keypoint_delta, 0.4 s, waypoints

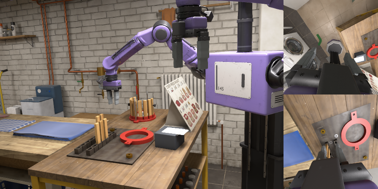R -176 301 1403, 0 100 0, 87 0 -48, 32. L 131 58 720, 0 100 0, -49 0 87, 94. Base. Camera 494, -1 19 98, 100 6 0

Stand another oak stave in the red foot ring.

R464524364497499493502499504 L500500500 B500500500
